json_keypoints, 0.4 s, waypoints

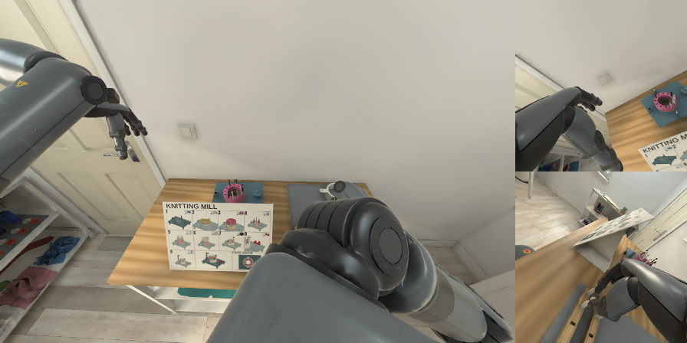R 94 -526 916, 1 0 -100, 87 50 0, 6, tips 24 31 124, 25 63 124, 6 44 75, -13 41 67. L 604 -233 1330, 0 1 -100, -65 76 0, 96, tips 17 13 122, 29 -106 123, 6 -107 125, -18 -107 121. Base. Head -58 42. Camera 94 -71 1587, 39 -63 -67, -85 -53 0
{"right": {"points": [92.8, -526.4, 1036.0, 82.2, -533.0, 915.9, 104.8, -519.9, 916.0], "thumb": [24.2, 30.8, 124.1], "index": [24.9, 62.6, 124.4], "middle": [5.6, 44.2, 75.1], "ring": [-13.1, 40.5, 66.8]}, "left": {"points": [603.2, -233.4, 1450.4, 566.1, -188.5, 1330.5, 641.3, -276.8, 1330.2], "thumb": [16.9, 12.7, 122.0], "index": [29.1, -106.0, 123.5], "middle": [5.6, -106.9, 124.6], "ring": [-18.0, -107.0, 121.0]}, "base": [0.0, 0.0, 0.000], "head": [-1.013, 0.735]}

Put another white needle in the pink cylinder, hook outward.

{"right": {"points": [98.9, -526.5, 1013.0, 87.2, -533.4, 893.1, 110.1, -520.9, 893.0], "thumb": [24.3, 30.5, 124.1], "index": [24.6, 62.9, 125.2], "middle": [5.6, 44.3, 75.1], "ring": [-13.1, 40.5, 66.0]}, "left": {"points": [603.3, -233.4, 1450.3, 566.2, -188.5, 1330.4, 641.4, -276.9, 1330.2]}, "base": [-0.1, 0.0, 0.000]}
